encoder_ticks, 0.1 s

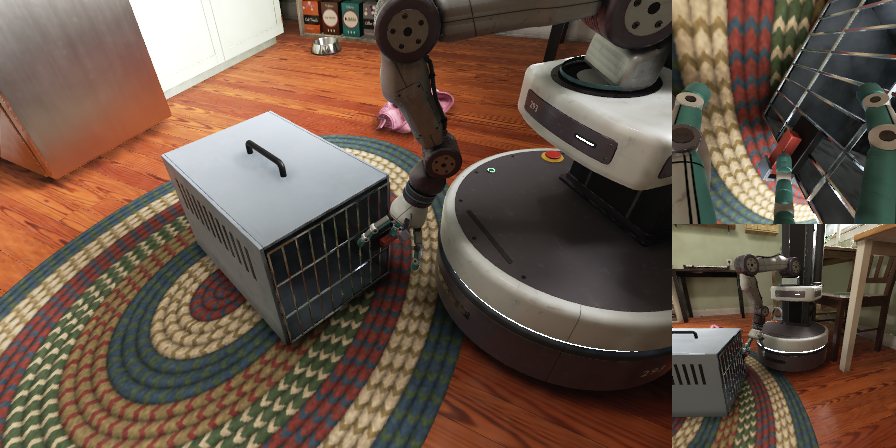R joints 18 86 120 -47 42, 354 -94 185, 35 -12 -93, 45 -85 28, 106, tips 0 -69 123, 59 34 123, -36 21 129. Torso joints 172. Camera 572 483 775, -14 -75 -65, -97 25 -8
2251,3027,3414,1508,2531,106,0,-69,123,59,34,123,-36,21,129,172

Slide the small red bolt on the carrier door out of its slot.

2234,2999,3447,1498,2541,106,0,-69,123,59,34,123,-43,25,129,172
